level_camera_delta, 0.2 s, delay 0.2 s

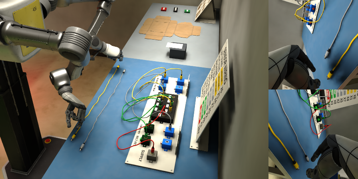R -270 859 949, -17 74 -65, 97 0 -25, 11, tips 15 31 134, 16 69 135, 6 47 80, -11 44 72. L -103 858 1569, 16 75 65, -97 0 24, 11, tips 15 -31 134, 16 -70 135, 7 -47 80, -11 -44 71. Base. Camera 926, 0 57 82, 100 -1 0

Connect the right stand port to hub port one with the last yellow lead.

R498502500500500500501t500500500i500500500m500500500r500500500 L498503502500500500499t500500500i500500500m500501499r500500500 B500500500
